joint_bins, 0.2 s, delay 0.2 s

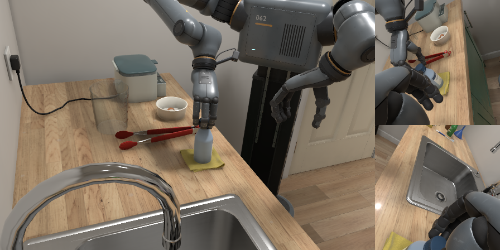R joints 98 71 -96 108 -100 44 -138, 547 -84 133, 0 0 -100, 91 41 0, 23, tips 17 25 124, 25 62 125, 6 67 124, -14 58 121. L joints 71 57 -44 88 114 -94 -55, 576 150 221, 2 9 -100, 26 96 9, 55, tips 17 -11 124, 27 -82 125, 6 -83 125, -16 -83 121. Torso joints 693. Camera 1311 179 585, -80 -33 -50, -41 91 5

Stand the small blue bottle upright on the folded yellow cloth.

128 128 128 128 128 128 128 70 128 125 128 128 130 128 128 129 128 128 130 128 128 128 128 128 128 128 128 147 128 128 128 128 128 128 128 128 128 128 128 128 128
